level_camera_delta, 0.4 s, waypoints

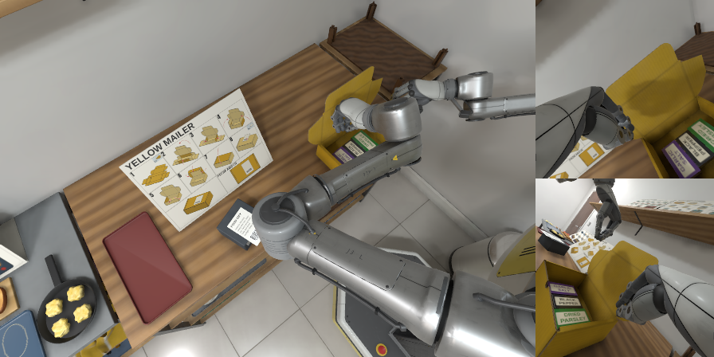R 401 773 627, -56 82 8, -82 -57 11, 0, tips 18 47 134, 25 59 136, 7 55 135, -12 55 131. L 201 681 488, -6 99 10, 55 12 -83, 0, tips 17 -44 134, 25 -55 136, 7 -54 135, -11 -55 132. Base. Camera 916, -4 90 43, 100 5 0

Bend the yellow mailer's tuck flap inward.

R422506489504504530500t500503499i500497499m500498499r500500501 L477439534508504506500t500496499i499503499m500501500r500500499 B500500500
